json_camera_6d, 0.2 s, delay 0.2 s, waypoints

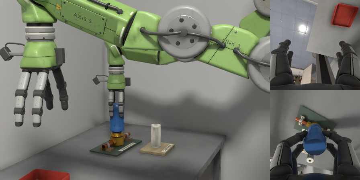R -70 86 1400, 0 99 17, 2 -17 98, 37, tips 19 -26 146, 18 27 146, -18 27 146, -18 -26 146. L -193 46 772, 0 99 17, 17 -16 97, 126, tips 18 74 147, 18 -74 147, -18 -74 147, -18 74 147. Base. Camera 1318, 0 -99 -17
{"right": {"position": [-0.070, 0.086, 1.400], "rotation": [-1.000, 0.001, 0.020, 0.020, -0.171, 0.985], "gripper": 0.037, "thumb": [0.019, -0.026, 0.146], "index": [0.018, 0.027, 0.146], "middle": [-0.018, 0.027, 0.146], "ring": [-0.018, -0.026, 0.146]}, "left": {"position": [-0.193, 0.046, 0.772], "rotation": [-0.985, -0.025, 0.172, 0.174, -0.164, 0.971], "gripper": 0.126, "thumb": [0.018, 0.074, 0.147], "index": [0.018, -0.074, 0.147], "middle": [-0.018, -0.074, 0.147], "ring": [-0.018, 0.074, 0.147]}, "base": [0.000, 0.000, 0.000]}

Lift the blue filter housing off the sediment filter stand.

{"right": {"position": [-0.069, 0.008, 1.384], "rotation": [-0.989, -0.023, 0.144, 0.145, -0.174, 0.974], "gripper": 0.023, "thumb": [0.018, -0.005, 0.138], "index": [0.019, -0.005, 0.133], "middle": [-0.018, -0.007, 0.132], "ring": [-0.017, 0.006, 0.132]}, "left": {"position": [-0.193, 0.046, 0.772], "rotation": [-0.985, -0.025, 0.171, 0.173, -0.165, 0.971], "gripper": 0.126, "thumb": [0.018, 0.074, 0.147], "index": [0.018, -0.074, 0.147], "middle": [-0.018, -0.074, 0.147], "ring": [-0.018, 0.074, 0.147]}, "base": [0.000, 0.000, 0.000]}
